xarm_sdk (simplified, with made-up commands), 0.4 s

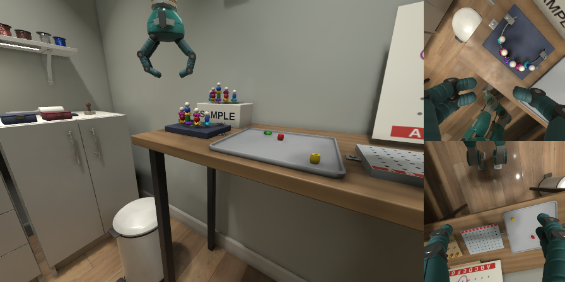R 370 41 1045, 0 0 -100, 0 100 0, 126, tips 0 -75 146, 12 74 147, -12 74 147. L 396 470 964, 2 1 -100, 76 -65 1, 50, tips 0 34 131, 12 -32 132, -12 -33 132. Base. Camera 156 66 918, 67 68 -28, 71 -70 0
right.set_servo_cartesian([369.6, 41.3, 1045.1, 179.9, 0.0, 179.9])
right.set_gripper_position(850)
right.move_thumb(0.0, -74.9, 145.6)
right.move_index(11.5, 73.6, 146.7)
right.move_middle(-11.5, 73.6, 146.7)
left.set_servo_cartesian([395.7, 470.0, 964.0, 179.7, -1.0, 49.1])
left.set_gripper_position(335)
left.move_thumb(0.0, 34.3, 131.2)
left.move_index(11.5, -32.1, 131.9)
left.move_middle(-11.5, -32.7, 131.7)
base.move(0.0, 0.0, 0.0)

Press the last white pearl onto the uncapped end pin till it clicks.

right.set_servo_cartesian([369.8, 41.4, 1045.0, 179.9, 0.0, 179.9])
left.set_servo_cartesian([386.5, 462.1, 967.0, 179.8, -0.5, 49.1])
left.set_gripper_position(339)
left.move_thumb(0.0, 34.5, 131.4)
left.move_index(11.5, -32.5, 132.1)
left.move_middle(-11.5, -33.3, 131.7)
